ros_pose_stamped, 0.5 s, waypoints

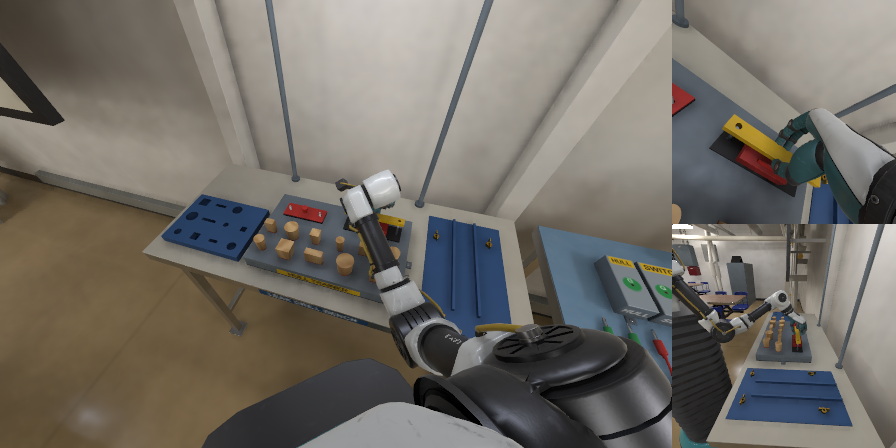R 522 -358 92, 0 -1 -100, 78 -63 1, 19, tips 15 28 124, 24 63 125, 6 62 125, -10 42 56, -22 41 51. Base. Head -23 49. Camera 64 -35 672, 61 -25 -75, -39 -92 0
pose: {position: {x: 0.5225, y: -0.3582, z: 0.0918}, orientation: {x: 0.902, y: 0.432, z: 0.000, w: 0.003}}
gripper: {position: 0.0190}
thumb: {thumb_x: 0.0152, thumb_y: 0.0284, thumb_z: 0.1241}
index: {index_x: 0.0239, index_y: 0.0625, index_z: 0.1254}
middle: {middle_x: 0.0059, middle_y: 0.0622, middle_z: 0.1255}
ring: {ring_x: -0.0096, ring_y: 0.0421, ring_z: 0.0559}
little: {little_x: -0.0218, little_y: 0.0411, little_z: 0.0511}
base: {forward: 0.0000, left: 0.0000, turn_left: 0.000}
head: {pan: -0.398, tilt: 0.850}

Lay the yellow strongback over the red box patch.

pose: {position: {x: 0.5225, y: -0.3582, z: 0.0858}, orientation: {x: 0.902, y: 0.432, z: 0.000, w: 0.003}}
gripper: {position: 0.0041}
thumb: {thumb_x: 0.0163, thumb_y: 0.0442, thumb_z: 0.1193}
index: {index_x: 0.0227, index_y: 0.0549, index_z: 0.1232}
middle: {middle_x: 0.0055, middle_y: 0.0535, middle_z: 0.1221}
ring: {ring_x: -0.0097, ring_y: 0.0418, ring_z: 0.0564}
little: {little_x: -0.0211, little_y: 0.0403, little_z: 0.0518}
base: {forward: 0.0002, left: -0.0005, turn_left: 0.001}
head: {pan: -0.395, tilt: 0.851}
